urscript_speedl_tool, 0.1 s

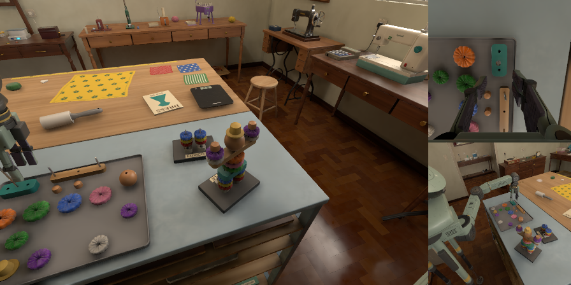R -517 401 374, -15 99 -5, -31 1 95, 50. Base. Camera 1338, 0 64 77, 100 0 0

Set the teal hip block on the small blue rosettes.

speedl(in_tool([0.047, -0.003, 0.053, 0.00, 0.00, 0.00]), a=5)
rq_move(148)
set_base([0.000, 0.000, 0.00])
